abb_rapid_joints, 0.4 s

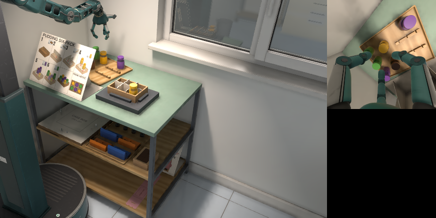R joints 0 53 41 11 -49 163, 734 17 1009, 12 1 -99, -97 -22 -12, 56, tips 0 -36 153, 32 18 153, -31 18 152. Torso joints 785. Base. Camera -911 -1135 1795, 77 32 -56, 42 -90 6
MoveAbsJ [-0.1,53.4,41.2,10.9,-49.1,163.4], vmax, fine, tool0;
g_MoveTo 56.2;
Set_thumb [0.0,-36.2,152.6];
Set_index [31.8,18.4,152.6];
Set_middle [-31.5,18.2,152.2];
Set_torso [784.7];
Set_base [0.0,0.0,0.0];

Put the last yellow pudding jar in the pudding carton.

MoveAbsJ [-0.1,53.4,41.7,10.9,-49.5,163.5], vmax, fine, tool0;
Set_thumb [0.0,-36.3,152.6];
Set_index [31.8,18.6,152.5];
Set_middle [-31.9,17.7,152.1];
Set_torso [743.0];
